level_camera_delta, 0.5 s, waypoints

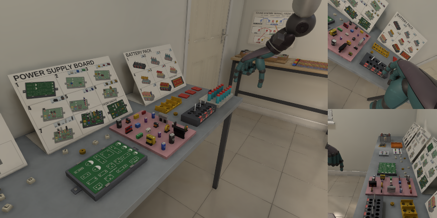R 322 239 717, 0 100 0, -76 0 65, 52, tips 15 1 125, 15 92 126, 6 44 74, -10 40 67, -21 39 60. Base. Camera 1251, 1 45 89, 100 -2 0

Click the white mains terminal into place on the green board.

R390501496500499500471t500519500i500478500m500500500r500500500l500500500 B500500500
